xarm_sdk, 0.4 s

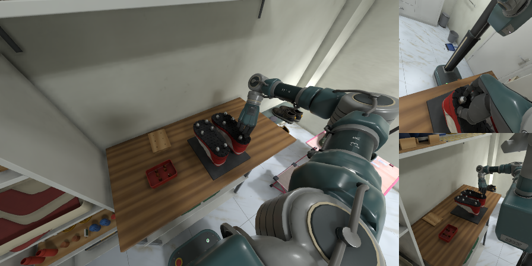R 370 -452 195, 0 0 -100, -62 79 0, 14, tips 15 26 124, 15 68 125, 7 43 72, -10 41 64, -22 40 58. Base. Head -30 49. Camera 120 -45 680, 57 -33 -76, -50 -87 0
arm.set_servo_cartesian([369.8, -451.5, 195.1, 179.8, 0.1, -142.0])
arm.set_gripper_position(128)
arm.move_thumb(14.8, 26.2, 124.5)
arm.move_index(14.9, 67.7, 125.4)
arm.move_middle(6.6, 43.5, 71.8)
arm.move_ring(-9.9, 40.7, 64.3)
arm.move_little(-21.6, 39.6, 58.0)
base.move(0.0, 0.0, 0.0)
head.move(-30.1, 49.0)

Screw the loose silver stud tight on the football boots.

arm.set_servo_cartesian([368.2, -451.3, 194.6, 179.8, -0.2, -89.1])
arm.set_gripper_position(125)
arm.move_thumb(14.6, 26.3, 124.4)
arm.move_index(14.8, 67.1, 125.4)
arm.move_middle(6.1, 43.5, 74.5)
arm.move_ring(-9.9, 40.5, 64.8)
arm.move_little(-21.2, 39.3, 58.9)
base.move(0.0, 0.1, 0.0)
